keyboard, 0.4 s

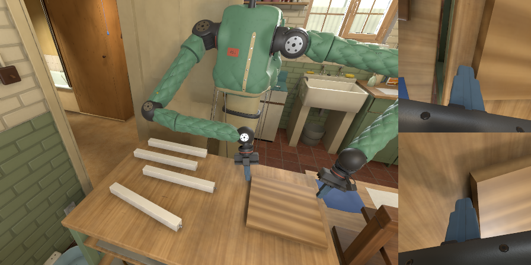R 257 675 680, 13 91 -38, 95 -23 -22, 0. L 558 673 582, -29 96 -5, -91 -26 33, 0. Camera 700, 2 53 85, 100 -3 0

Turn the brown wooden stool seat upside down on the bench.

R> d9 f2 s3 L> a9 f2 w3
